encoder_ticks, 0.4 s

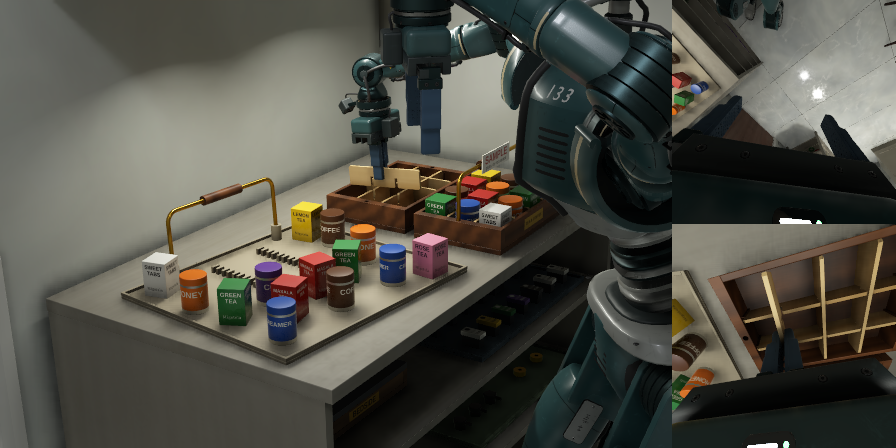R joints 35 96 -56 73 -77 77 15, 290 -656 91, -7 6 -100, -63 -78 0, 4. L joints 148 57 -107 106 -51 111 -128, 334 269 437, 0 0 -100, 0 100 0, 110. Torso joints 434. Base. Camera 505 1489 776, -5 -94 -35, -100 7 -3
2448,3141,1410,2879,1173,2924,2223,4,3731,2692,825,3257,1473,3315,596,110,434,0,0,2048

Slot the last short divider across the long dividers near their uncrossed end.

2442,3129,1404,2869,1169,2910,2221,0,3731,2692,825,3256,1473,3315,596,110,434,0,0,2048
